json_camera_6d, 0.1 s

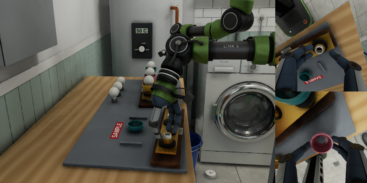R 179 -77 1446, 1 94 33, 56 -28 78, 52, tips 0 -34 145, 12 34 147, -12 34 147. L 81 115 798, 4 95 31, -67 26 -70, 42, tips 0 30 146, 12 -29 147, -12 -29 146. Base. Camera 470, -1 -94 -33
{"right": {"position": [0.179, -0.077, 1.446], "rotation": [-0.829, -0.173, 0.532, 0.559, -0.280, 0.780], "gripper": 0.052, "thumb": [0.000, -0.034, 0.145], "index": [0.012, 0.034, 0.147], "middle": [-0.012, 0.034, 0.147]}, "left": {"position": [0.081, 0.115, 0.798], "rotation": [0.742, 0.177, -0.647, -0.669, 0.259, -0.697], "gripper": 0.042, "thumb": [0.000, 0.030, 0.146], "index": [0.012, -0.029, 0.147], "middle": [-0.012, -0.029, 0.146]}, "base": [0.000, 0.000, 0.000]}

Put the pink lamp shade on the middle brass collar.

{"right": {"position": [0.175, -0.098, 1.399], "rotation": [-0.829, -0.171, 0.532, 0.559, -0.279, 0.781], "gripper": 0.037, "thumb": [0.000, -0.023, 0.143], "index": [0.012, 0.024, 0.145], "middle": [-0.012, 0.025, 0.145]}, "left": {"position": [0.061, 0.079, 0.775], "rotation": [0.742, 0.188, -0.643, -0.669, 0.259, -0.697], "gripper": 0.042, "thumb": [0.000, 0.030, 0.146], "index": [0.012, -0.030, 0.147], "middle": [-0.012, -0.030, 0.146]}, "base": [0.000, 0.000, 0.000]}
